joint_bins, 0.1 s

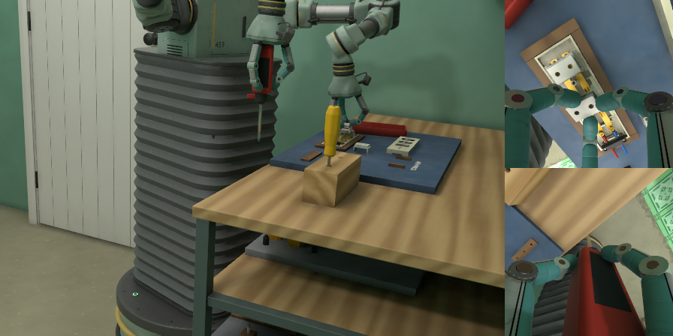R joints 113 46 -104 105 -110 111 -18, 469 -250 1016, -4 -3 -100, -78 -62 5, 37, tips 0 -23 144, 29 7 146, -21 16 146. L joints 97 35 -111 123 -129 98 77, 417 175 866, 7 16 -98, 94 31 12, 22, tips 0 17 131, 18 -8 132, -19 -9 132. Torso joints 332. Base. Camera 1322 -1196 1180, -65 71 -27, 72 69 6

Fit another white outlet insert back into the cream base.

128 128 128 128 128 128 128 39 128 128 128 128 128 128 128 128 128 128 128 128 128 128 128 128 14 128 128 128 128 128 128 128 128 128 128 128 128 128
